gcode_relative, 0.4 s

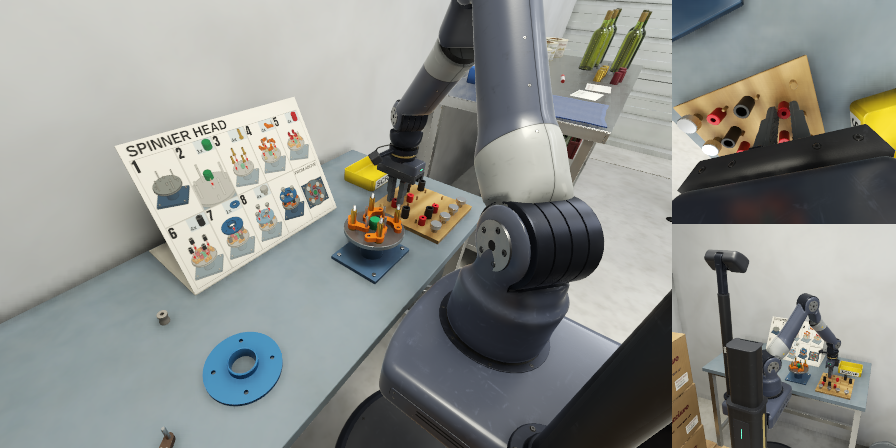R 405 -268 837, 0 0 -100, 100 -5 0, 19. Base. Camera 43 424 1314, 51 -62 -60, -76 -65 3

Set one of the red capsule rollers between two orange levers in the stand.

G91 G1 X-0.3 Y0.3 Z4.4 A0.0 B0.0 C0.0 S0.1
